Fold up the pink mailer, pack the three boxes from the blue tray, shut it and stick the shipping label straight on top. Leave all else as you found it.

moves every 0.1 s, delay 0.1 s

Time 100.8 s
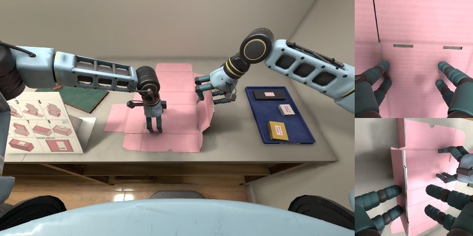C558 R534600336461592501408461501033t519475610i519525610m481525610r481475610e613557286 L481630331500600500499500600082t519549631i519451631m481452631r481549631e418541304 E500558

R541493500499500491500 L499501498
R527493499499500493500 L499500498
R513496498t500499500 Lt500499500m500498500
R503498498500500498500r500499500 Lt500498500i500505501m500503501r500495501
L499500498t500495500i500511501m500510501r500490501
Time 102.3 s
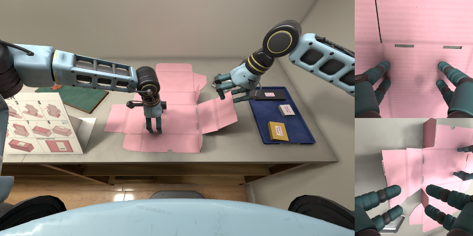C559 R546598335469595500405469502034t519475610i519525610m481525610r481475610e617553281 L481630330500600500500500600081t519548631i519452631m481450631r481549631e418539302 E500558

R499470498e499474502 L499470499e500474500
R499470499e499475502 L500471499e500475500
R499472499e499475502 L500473499e500476500
R499478499e499478501 L499478499e501479501
R499487499e499482501 L499486499e502484502
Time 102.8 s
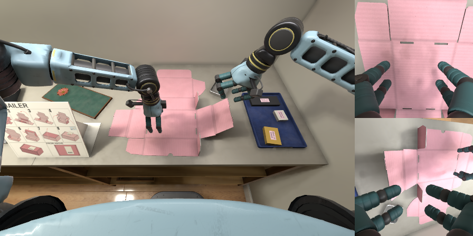C559 R546596335469595500405469502034t519475610i519525610m481525610r481475610e617552281 L481628330500600500500500600081t519548631i519452631m481450631r481549631e418538302 E500558

hold
R500499499
hold
hold
hold
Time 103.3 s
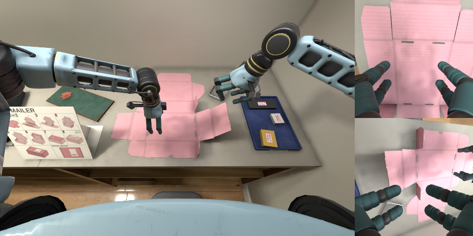C559 R546599335469595500405469502034t519475610i519525610m481525610r481475610e617555281 L481630330500600500500500600081t519548631i519452631m481450631r481549631e418541303 E500558

R488507500502488495500t500499501i500502501m500502501r500499501 L495499506499493499500t500498500i500502500m500504501r500497500
R476516501504477490500t500487511i500515513m500515513r500486513 L491498514499486499500t500491493i500511488m500514487r500487487
R468523502505469487500t500479520i500520521m500520521r500480521 L487498519498482498500t500488487i500512487r500487487
R466525502505468487500t500481517 L486497520498482498500t500483483i500517483m500516483r500484483
R466524500505467488500t500489509i500509509m500509509 L487497519499483498500t500487486i500513487m500512487r500488487
